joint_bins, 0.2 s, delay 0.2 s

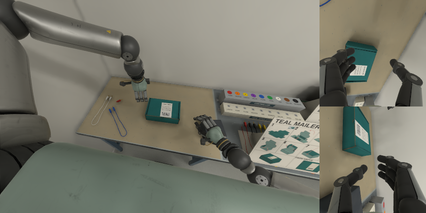R joints -2 73 -59 134 26 -9 51, 423 -147 160, 75 60 -29, 36 1 93, 25, tips 0 -22 145, 23 20 146, 0 20 147, -23 20 147. L joints 117 36 -124 117 -65 -3 2, 529 199 213, 25 5 -97, 93 24 26, 85, tips 0 52 145, 23 -51 146, 0 -51 147, -23 -51 146. Torso joints 808. Base. Head 11 56. Camera 124 13 702, 55 11 -83, 19 -98 0

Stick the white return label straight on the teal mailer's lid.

128 145 132 138 130 128 139 78 128 122 128 128 134 128 128 133 128 128 134 128 138 137 131 131 121 137 123 200 128 134 128 128 122 128 128 122 128 128 122 128 128 128 128 128 128 128
